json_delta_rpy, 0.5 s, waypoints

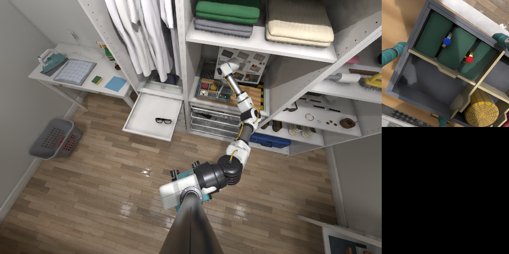R 617 -521 114, -1 -2 -100, 53 85 -2, 154, tips 0 -72 203, 79 40 200, -80 40 199. Base. Camera 42 -31 1026, 37 -12 -92, -33 -95 0

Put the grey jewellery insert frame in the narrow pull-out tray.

{"arm": {"position": {"x": -0.4, "y": 1.3, "z": 5.0}, "rotation": {"roll": 1.1, "pitch": -0.6, "yaw": 0.0}, "grip": 0.80, "thumb": {"thumb_x": 0.0, "thumb_y": 10.1, "thumb_z": 1.2}, "index": {"index_x": -43.3, "index_y": -10.4, "index_z": 5.0}, "middle": {"middle_x": 43.6, "middle_y": -11.0, "middle_z": 5.0}}}
